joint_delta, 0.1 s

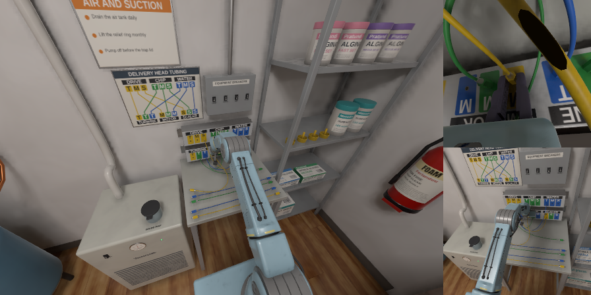R joints 3 63 2 63 -8 27 -8, 821 -21 73, 51 0 -86, 0 100 1, 13. Torso joints 532. Camera 21 160 735, 77 -23 -59, -29 -96 0

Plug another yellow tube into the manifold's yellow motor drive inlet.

R501509502484500496498487
